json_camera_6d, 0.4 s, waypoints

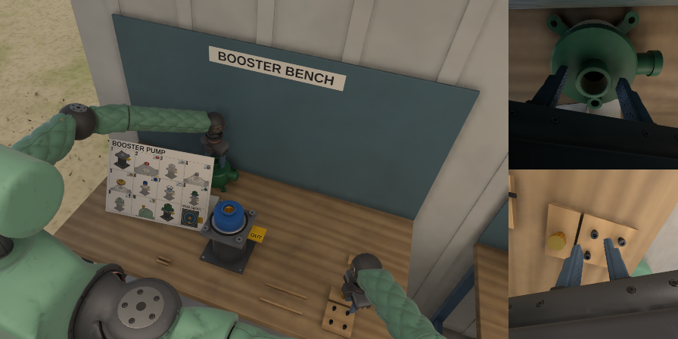R 310 431 1260, -4 72 69, 17 69 -71, 30. L -167 -34 1687, -5 72 70, 82 42 -38, 67. Base. Camera 1997, 4 -71 -70
{"right": {"position": [0.310, 0.431, 1.260], "rotation": [0.985, -0.088, 0.147, 0.166, 0.689, -0.706], "gripper": 0.030}, "left": {"position": [-0.167, -0.034, 1.687], "rotation": [0.567, -0.556, 0.608, 0.822, 0.423, -0.381], "gripper": 0.067}, "base": [0.000, 0.000, 0.000]}

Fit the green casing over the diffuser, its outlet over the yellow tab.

{"right": {"position": [0.310, 0.431, 1.261], "rotation": [0.985, -0.087, 0.147, 0.167, 0.688, -0.706], "gripper": 0.030}, "left": {"position": [-0.167, -0.033, 1.687], "rotation": [0.567, -0.556, 0.608, 0.822, 0.422, -0.382], "gripper": 0.034}, "base": [0.000, 0.000, 0.000]}
